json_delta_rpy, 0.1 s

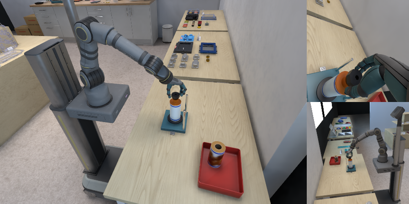R 503 -10 190, 0 -1 -100, 85 52 -1, 46, tips 13 10 105, 18 68 106, 3 68 105. Base. Camera 590 -702 708, -22 75 -63, 97 23 -6

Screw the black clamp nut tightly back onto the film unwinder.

{"arm": {"position": {"x": -0.6, "y": -0.2, "z": -0.1}, "rotation": {"roll": 0.2, "pitch": 0.0, "yaw": 11.2}}}
